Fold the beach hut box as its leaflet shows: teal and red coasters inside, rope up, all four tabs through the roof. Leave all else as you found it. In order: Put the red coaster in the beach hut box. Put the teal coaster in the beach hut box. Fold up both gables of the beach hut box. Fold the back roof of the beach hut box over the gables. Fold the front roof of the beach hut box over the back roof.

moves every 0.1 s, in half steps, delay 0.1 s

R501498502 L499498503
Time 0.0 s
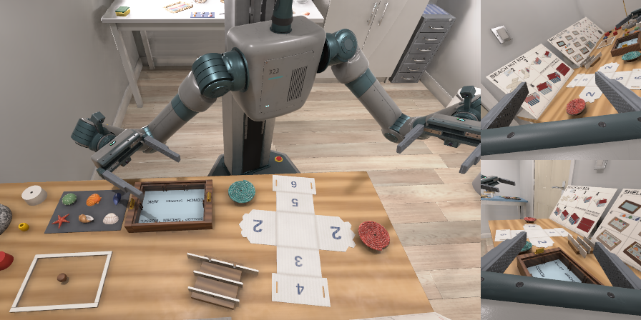C549 R452637354586507449448502414128e411693445 L616619356423507437442533574128e666680452

B499501497
B496504488
R499498503 B491509475
B487513463
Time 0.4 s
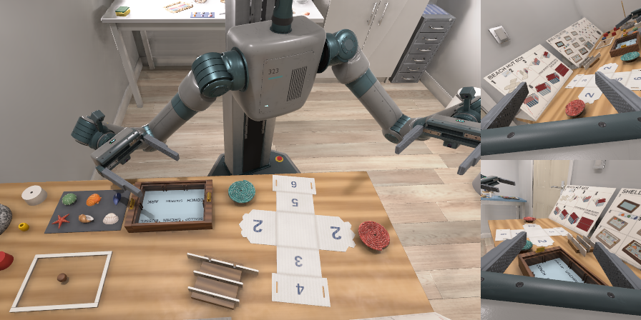C549 R450637356584507447447502416128e411693447 L614620355421507438444533576128e666680451

B483517452
B480521442
B478525433
B476527426
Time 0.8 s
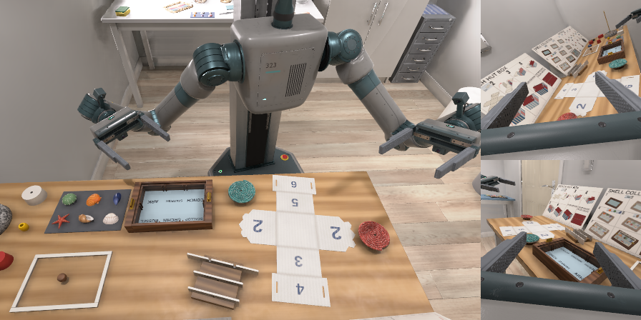C549 R437637379576507435435502424128e412693472 L600619354413507451455533583128e666680442

B474529421
B474529419
B474530419
B474529421
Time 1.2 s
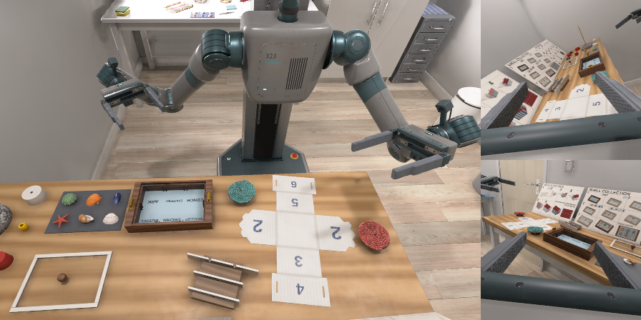C549 R426637411561507421421502439128e422693511 L581619355405507469473533590128e662680426

B475528424
B477525430
B480522438
B483518448
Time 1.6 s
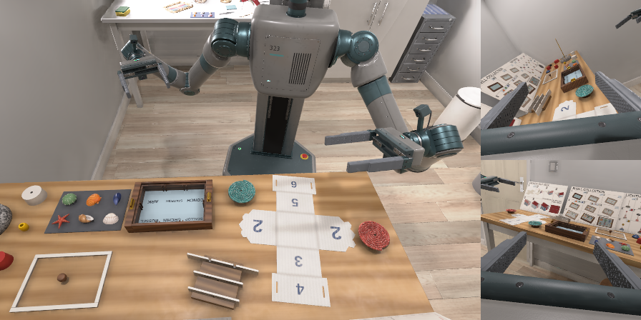C549 R422637453541507409409502459128e439693547 L558619360401507492495533594128e655680412

B486515458
B490510470
B494506483
hold
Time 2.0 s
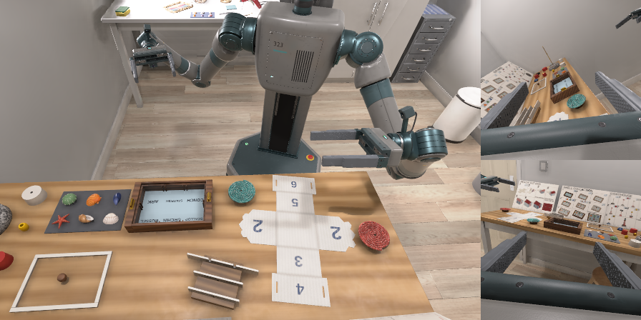C549 R423637471530507405405502470128e452693566 L549619365400507503505533594128e650680404

hold
hold
hold
hold
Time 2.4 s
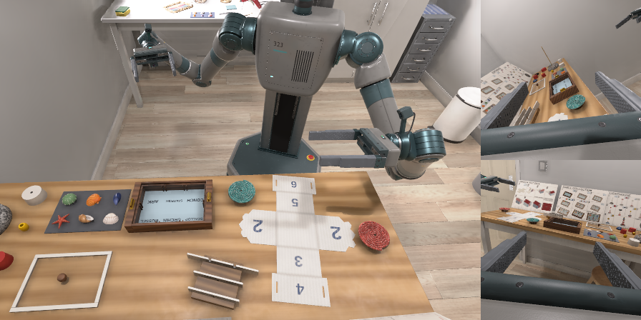C549 R423637472530507405405502470128e454693567 L548619365400507504506533594128e649680404

R529500464505492504482 L529504478505496488482
R555502428509484509500 L556514452512490476500
R576504396512476514500 L582522432518486466500
R584506390512474514500 L590530425519484463500
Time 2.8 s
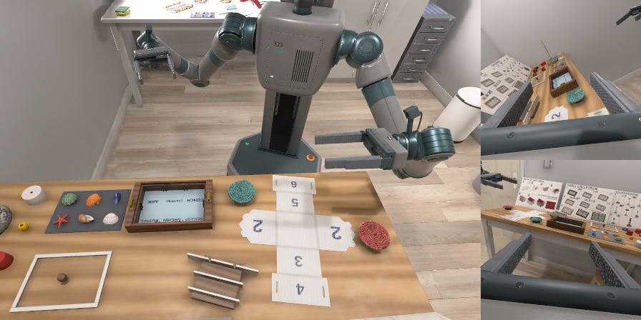C549 R428637465535510407406501465110e451692566 L553621361401514501505529596110e653677403

R585506387513472516500 L591536425519484463500
R585506387515472515500 L591544425519484463500e552434486
R581504384515472515500 L592554426521484462500
R581506384515474515500 L592562426521484462500
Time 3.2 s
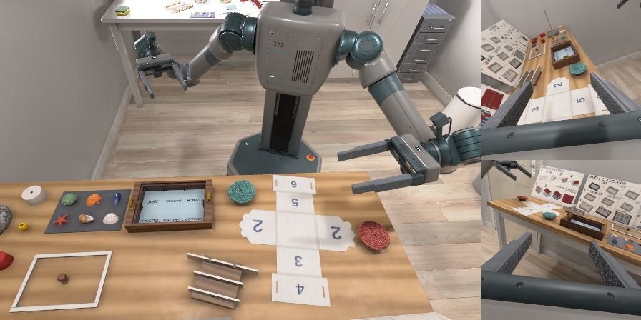C549 R440638449546519413412497453110e437687558 L565626350405532496503519598110e664665400

R581506387514474513500 L591568429518484461500
R583506388512474514500 L592574431518486461500
R582506393512474514500 L589578433517486464500
R579504397512476514500 L583576438516486467500
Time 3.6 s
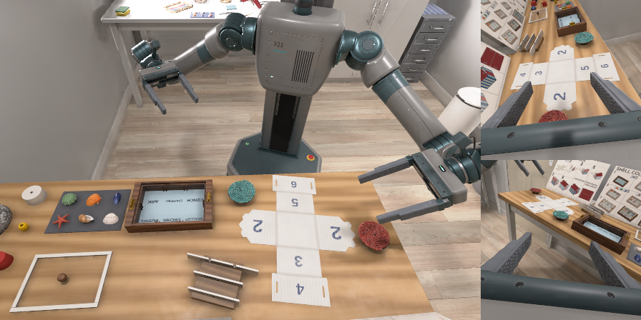C549 R455640428558531424422494438110e418676545 L582638337416554494497506600110e670656399

R570504411511478512500e407388402 L562558456512488476500
R560502425510482511500e423390414 L537532476
R550502437507486510500e446418415 L514512493502498492500
R546502442507486510500e471462398
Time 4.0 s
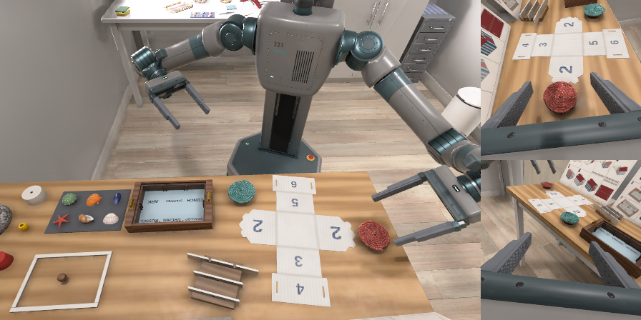C549 R466640413565540435431494428110e402658529 L591648330424564493491500600110e672651398

R547502439506486508500e494506374
R551502434508484507500e518542346
R556502427509482509500e534554328
R566502415511480512500e544540309
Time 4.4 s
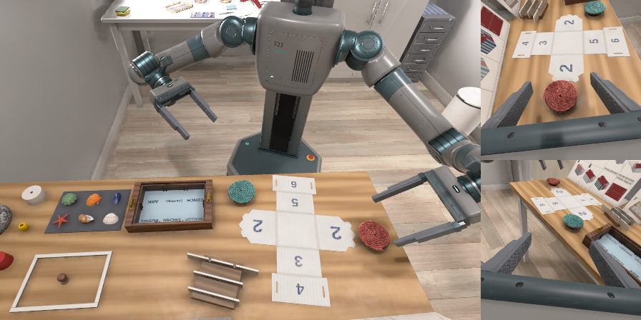C549 R474641403568545442437494422110e399656511 L591648329425565494492500600110e672651398

R574502404512476514500
R578506395512476514500
R579510393513474516500
R579516393513474516500
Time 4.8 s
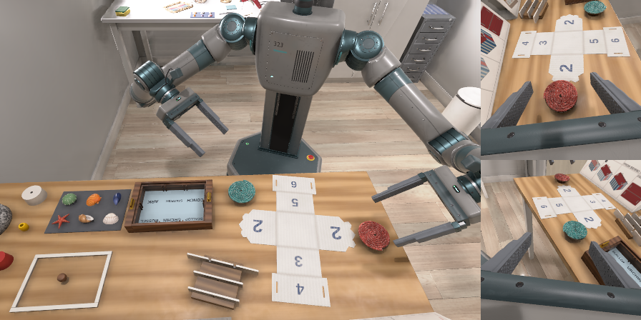C549 R485642387571553455449496414110e407660481 L591648329425565494492500600110e672651398

R579520393513474516500
R577524394512474514500
R572524401511476512500
R549518431507484510500
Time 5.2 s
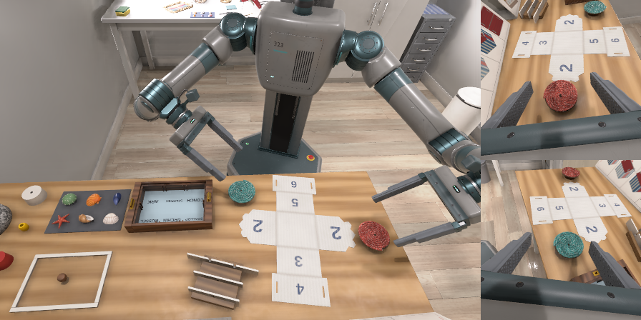C549 R498646370572562470463499407110e418656454 L591648329425565494492500600110e672651398

hold
hold
hold
R498498501
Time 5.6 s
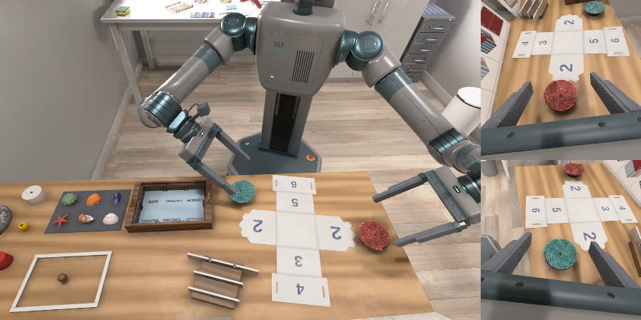C549 R503648363572566476468500405110e426652443 L591648329425565494492500600110e672651398

hold
hold
R499498503
R497496504 L497496504
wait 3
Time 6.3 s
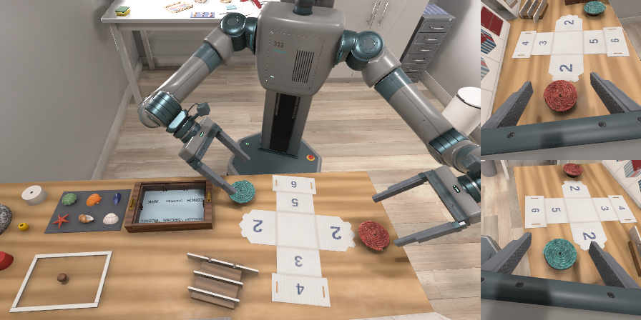C549 R503648363572565476468500405110e426652443 L591648329425565494492500600110e672651398

R501502502500500500494 L498500501500498500494
R507522496 L495520498
R514544493 L490544494
R518558491 L489560492
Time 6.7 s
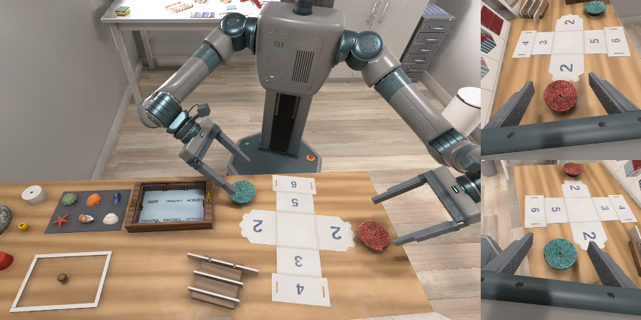C549 R503649363572565476468500405104e426652443 L591649329425565493491500600104e672651398

R518560491 L489562492
R512554493 L493554495
R505544497 L495544498
R501532502 L498530501
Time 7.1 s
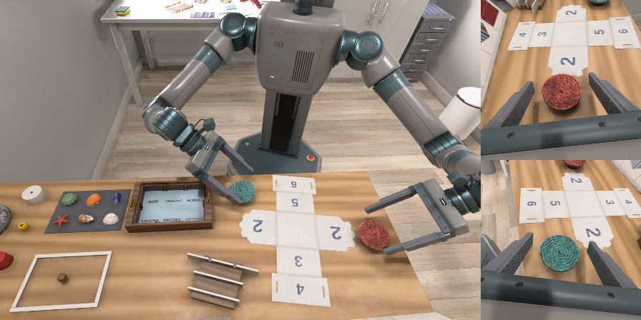C549 R506659361572565476468500405104e428657444 L590659328424565493491500600104e671656400

R499520503 L499518503
L499508503
hold
hold
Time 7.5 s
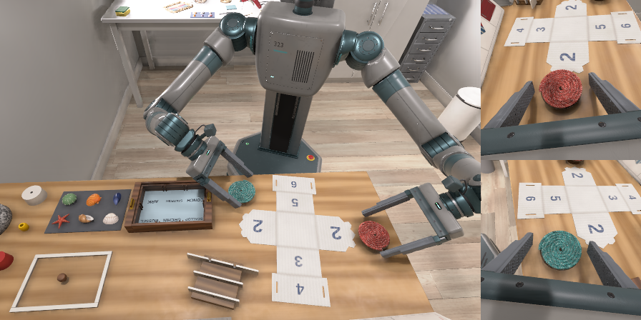C549 R506662361572565476468500405104e428660445 L589662328424565493491500600104e671658401

R498498501500500500467 L499498503500500500467
hold
hold
R501498502
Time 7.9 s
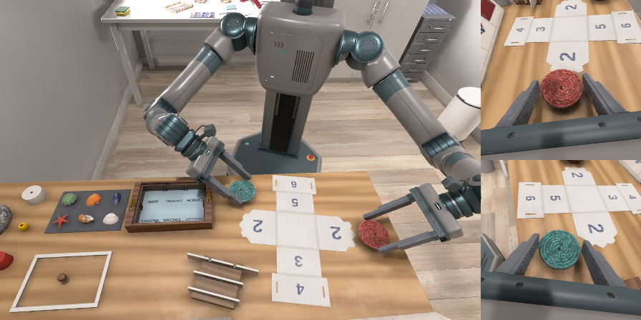C549 R506662361572566476468500405080e428660445 L589663328424565493491500600080e671658401

hold
hold
hold
R499498503500500500493 L498496501500500500493
hold
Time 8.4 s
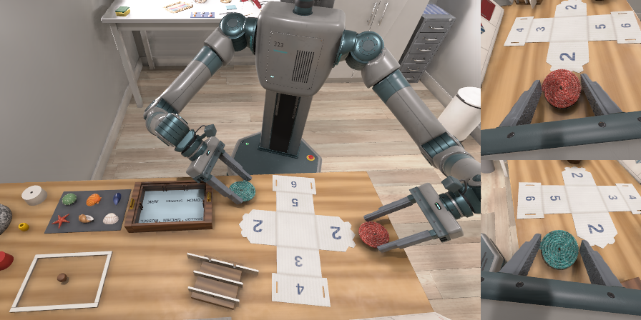C549 R506662361572566476468500405075e428660445 L589663328424565493491500600075e671658401

hold
R499498503500500500505 L499498503500500500505
hold
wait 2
R517468489499500498500 L499490503
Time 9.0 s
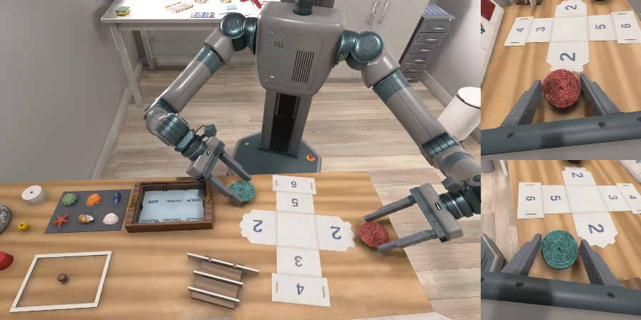C549 R506662361572566476468500405073e428660445 L589663328424565493491500600073e671658401

R537442476e533476451 L499484503
R566440454498500496500 L499478503
R587460438 L501476502
R603486425 L501476502
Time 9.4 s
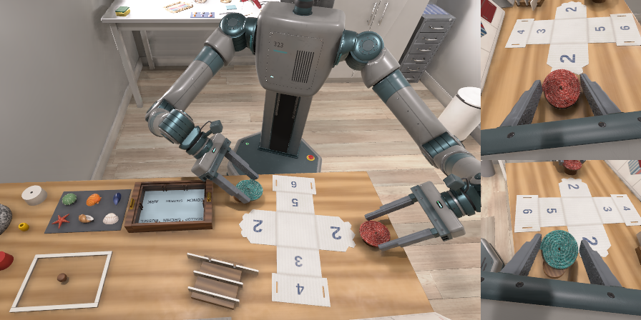C549 R513655356572565476468501405073e432657439 L589661328424565493491500600073e671657401

R611496419496502497500 L499476503
R613502418 L499476503
R609510420495502496500 L499474503
R597526426 L499474503
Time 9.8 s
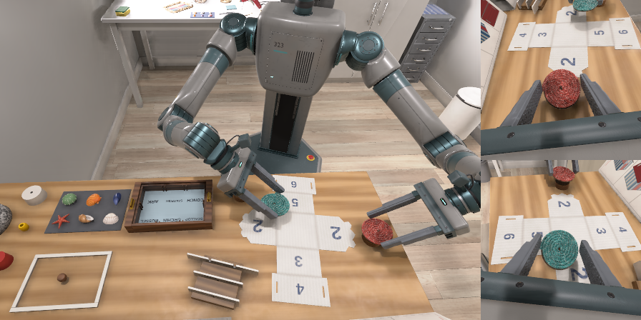C549 R530655343573564476468501405073e446654427 L590657328424565493491500600073e671655400

R583542438 L498476501
R553538459
R527522479 L496488502
L497494504
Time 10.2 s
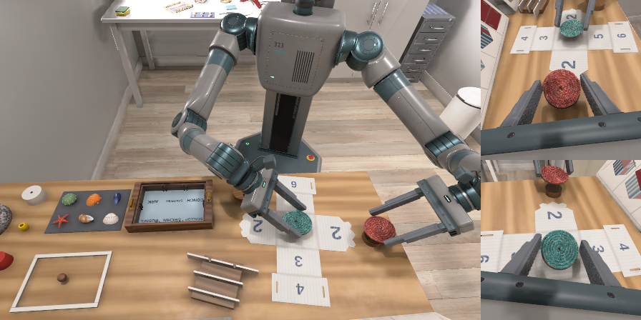C549 R543661334574563475468500405073e459653420 L590654327424565493491500600073e671654398

hold
R499500503
hold
hold
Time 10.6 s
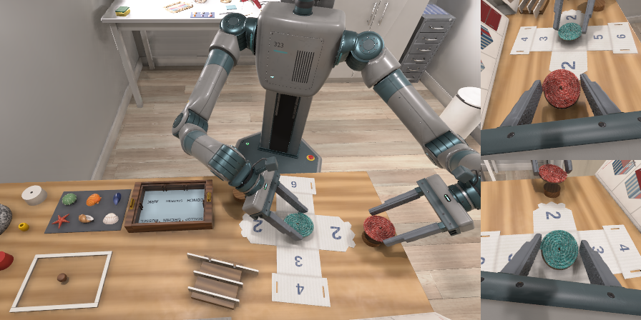C549 R544661333574562474467500405073e460653420 L589654328424565493491500600073e671654398

R498514501
R500526500
R500532500
R501522502
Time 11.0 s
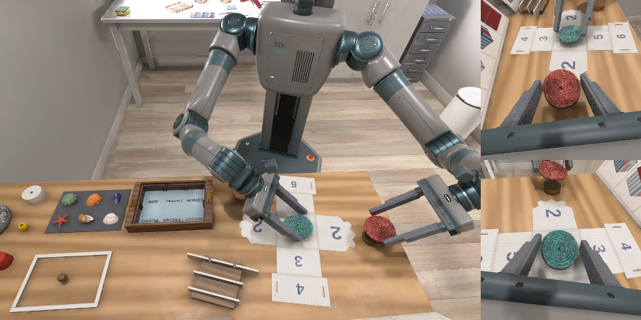C549 R544664333574562474468500405073e460654421 L589654328424565493491500600073e671654398

R499512503
R499502503499500498523
hold
hold
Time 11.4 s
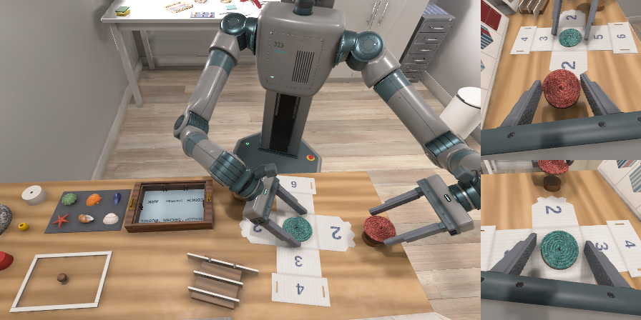C549 R544666333574562474467500405096e460656421 L589654328424565493491500600073e671654398

R498498501500500500500
hold
R499498503
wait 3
R484464504501496502500e502480490 L479472507
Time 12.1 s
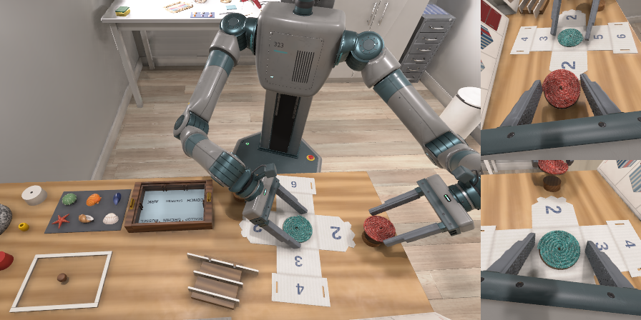C549 R544666333574562475468500405096e460656421 L589654328424565493491500600073e671654398

R467436506500492504520 L457450509
R441424509500486509500 L426450514498502501500
R421442513503482514500 L406470516
R401462514504478516500 L389496516
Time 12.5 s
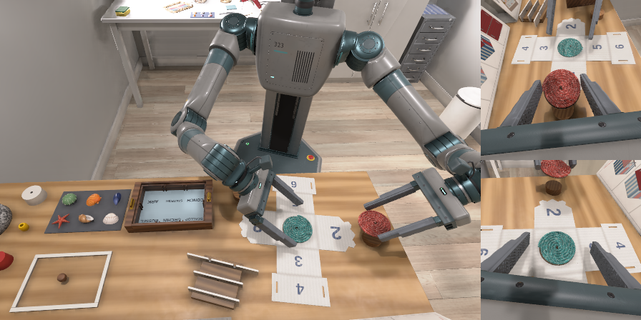C549 R538658333573564478472499404116e459651420 L582648329424565493491500600073e668652395

R390474515504474516500 L380510516
R384482516504474516500 L373516517
R387484517504476516500 L373518520
R419488514504482512500 L376520518
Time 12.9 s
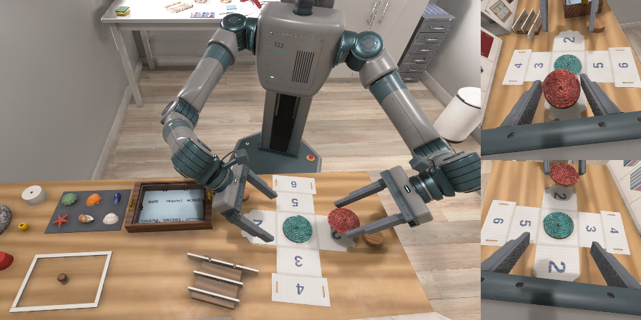C549 R521654335570571489485499401116e453640418 L563650331424565494492500600073e658654391

R453492509502490508500 L385526518499500503500
L399540515
L418550512
L446542508
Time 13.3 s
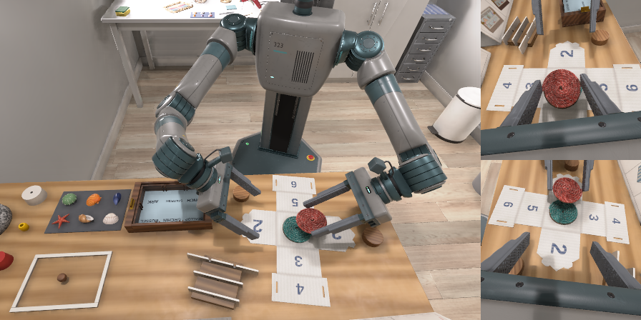C549 R513653336567574494492500400116e451634418 L545655333424564494492500600073e646658388

hold
hold
hold
hold
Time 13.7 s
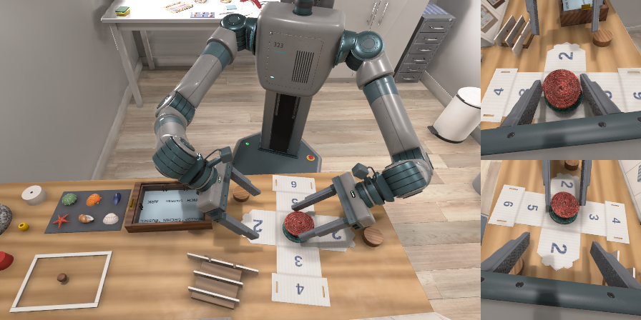C549 R513653336567574494491500400116e451634418 L540659334423564494492500600073e643662388

L499514503
L499528503
L499532503
L501522502
L501510502
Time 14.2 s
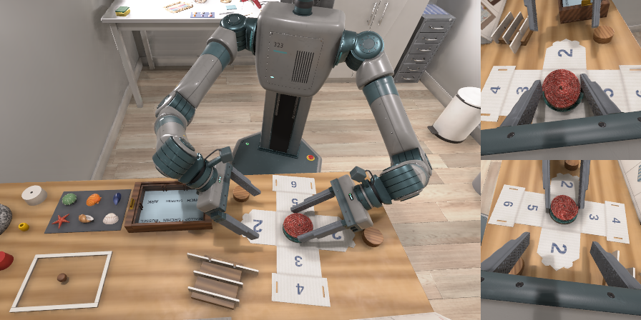C549 R513653336567574494491500400116e451634418 L540663334423564494492500600073e643664389

L499504503500500500523
L499500503
hold
hold
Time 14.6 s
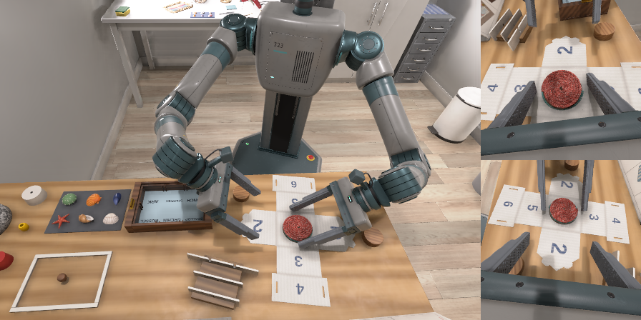C549 R513653336567574494491500400116e451634418 L540665334423564494492500600096e643665390

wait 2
L516464501500502500500
L538438498498506501522
L565432495498510501500
L586452495499514503500
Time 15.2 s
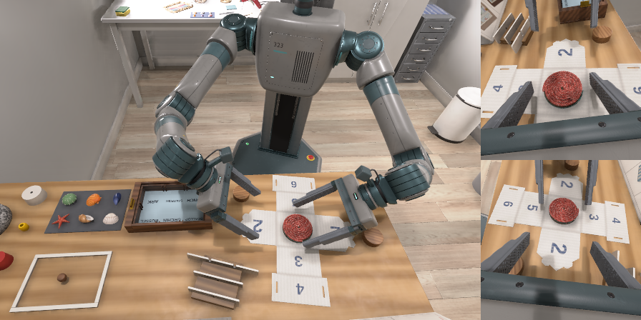C549 R513653336567574494491500400116e451634418 L543659333423564495493500600118e644663389

L601476494501516502500
L612490493500518504500
L618498492500518504500
L613500492500516504500
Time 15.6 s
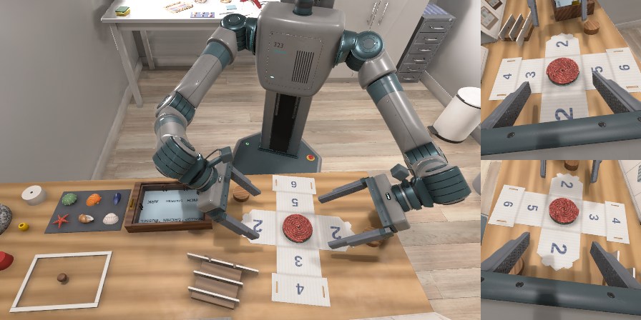C549 R513653336567574494491500400116e451634418 L559655332422562502502500600118e652658390

L583498494501512502500
hold
hold
hold
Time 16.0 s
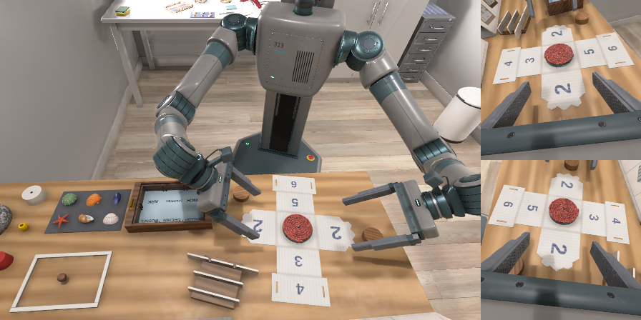C549 R513653336567574494491500400116e451634418 L572655331421561507509500600118e659656392

L499498503
hold
R504510503 L493514504
R508532502 L478542505
R511552503 L472560506
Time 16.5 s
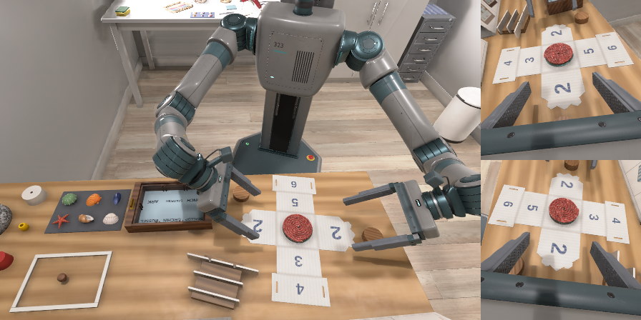C549 R513653336567574494491500400116e451634418 L572656331421561507509500600118e659656392

R512560501 L475562504
R510554502 L487548505
R505546502 L495530503
R502534504 L499516503
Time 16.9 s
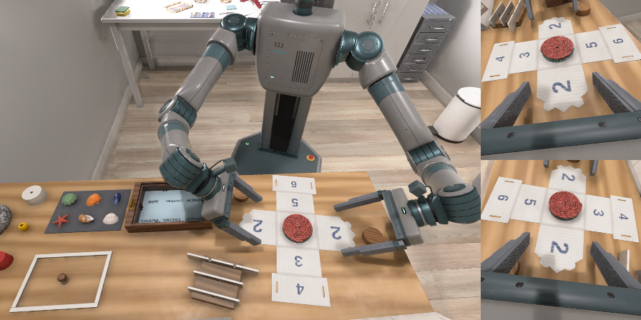C549 R515662336567574495492500400116e452639419 L569665331421561507509500600118e658661394

R499522503
R497512504
R499506503
hold
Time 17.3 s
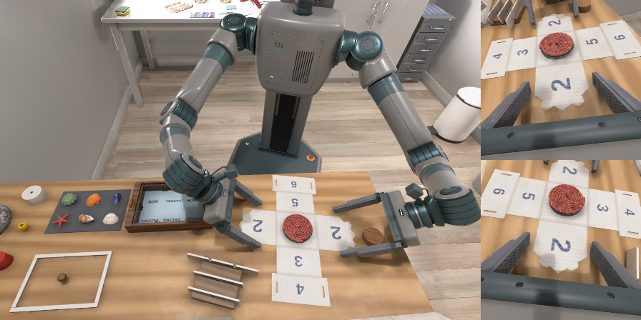C549 R515667336567574494491500400116e452642419 L569667331421561507509500600118e658662395

hold
hold
R499500503500500500482 L499502503499500498480
hold
hold
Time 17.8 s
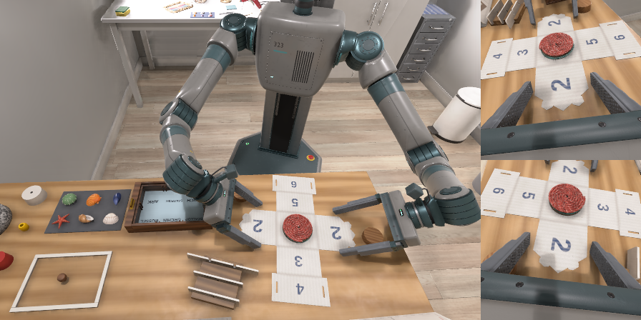C549 R515667336567574494491500400102e452642419 L569667332421561507509500600101e658662395

hold
R499498503501500502500 L498500501499500498500
R501490502500500513495e516484487 L496490502499500485495
R503478501502500526500 L495478503497500472500
R507464501504500537500 L490464503496500462500
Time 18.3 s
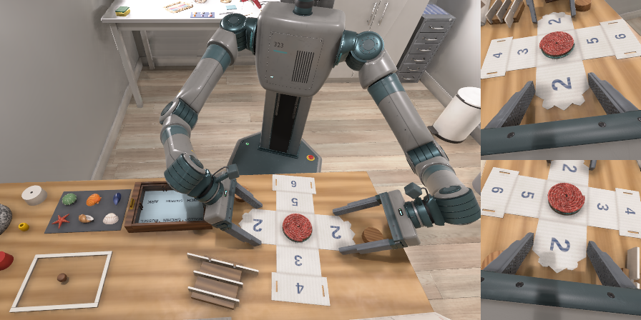C549 R515667336564577494491500400102e452642419 L569667331424564507509500600102e657661394

R512456501504500541500 L486454503495500460500
R519454501503500539500 L480452504496500462500
R521458500503500532500 L478458505497500468500
R512476501502500512500 L486476503498500488500
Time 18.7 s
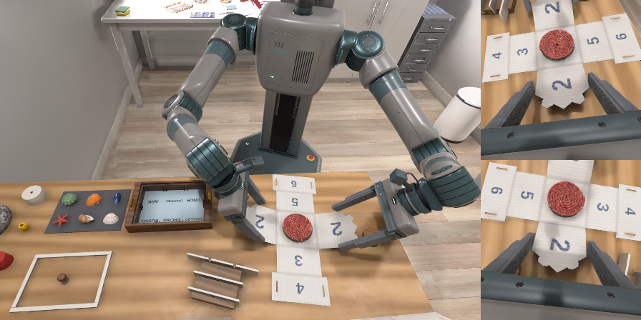C549 R517661336546589496491500400102e457632414 L567661332440580505509500600102e653651387

R497498504498500492500 L501498502499500507500
R486520503498500474500 L512520501502500526500
R482530505497500468510 L516530501502500530510
R484524504 L513526502503500523500
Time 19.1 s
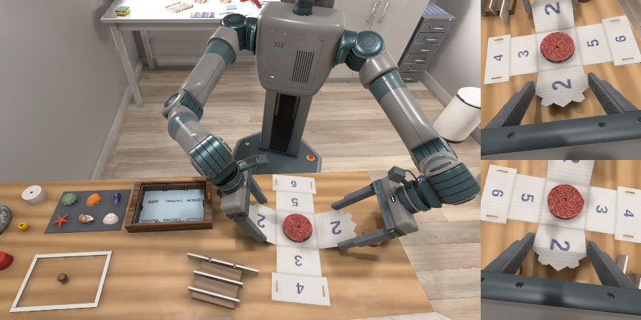C549 R517661336549587496491500400103e458630414 L567661332437577505509500600104e652650386

R491514505497500486500 L507514501500500513500
hold
R497500504 L501500502499500503500
R490506503501500493500 L507506501500500504500
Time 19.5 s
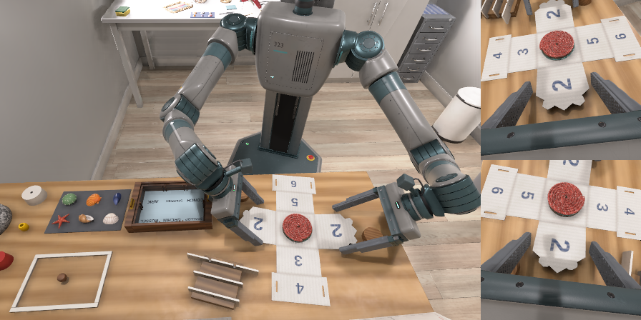C549 R516664336556583495491500400112e454636416 L568663331431572506509500600112e656655390

R484512504500500487500 L514516501501500506500
R484514504 L514516501501500506500
R488508504
hold
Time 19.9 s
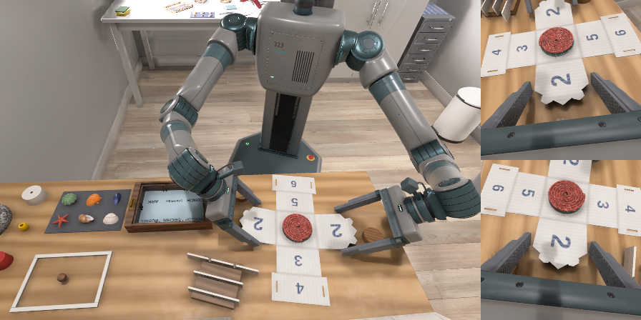C549 R514666336560580495491500400112e453638418 L570666331429570506509500600112e657657392

hold
hold
R499498503500500500487 L498498501500500500487
hold
hold
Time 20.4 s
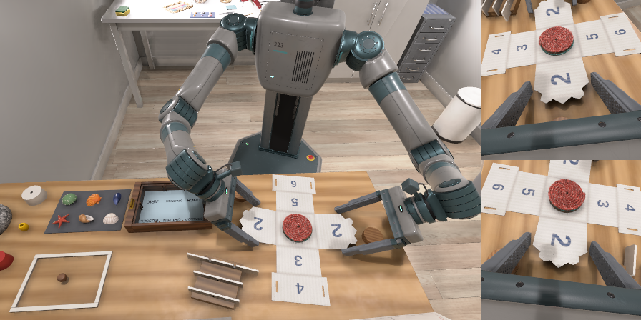C549 R514666336560579495491500400104e452639418 L570666331428569506509500600102e658657392

hold
L499498503500500500496
R499498503500500500496
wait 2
R503488501500500513500 L495488503499500485500
R507480501502500526500 L490478503498500470500
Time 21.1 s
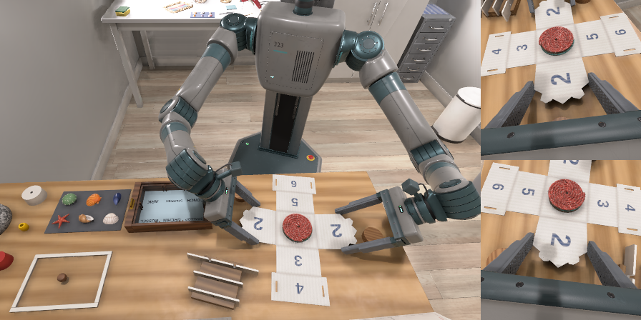C549 R514666336560580495491500400102e452639418 L570666331428569507509500600102e657657392

R514466501502500538500 L482464505494500455500
R522460499504500537500 L473456505496500454500e447420442
R530460500501500520500 L456450507496500466500e448424448
R531464499500500500500 L441448509e446442458
